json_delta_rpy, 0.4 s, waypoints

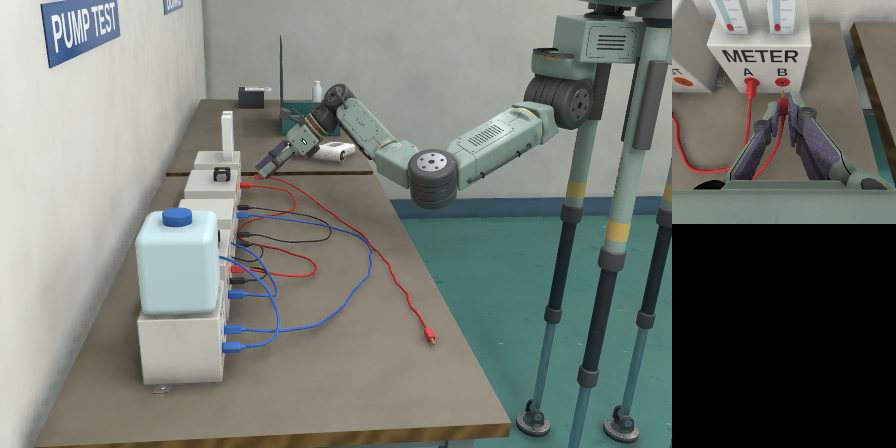R 880 -81 59, 74 11 -66, 14 -99 0, 11. Base. Camera 668 1424 512, 2 -93 -36, -100 -3 2

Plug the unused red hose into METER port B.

{"arm": {"position": {"x": 17.0, "y": 4.0, "z": -6.1}, "grip": 0.00}, "base": {"forward": 0.1, "left": 0.1, "turn_left": 0.0}}
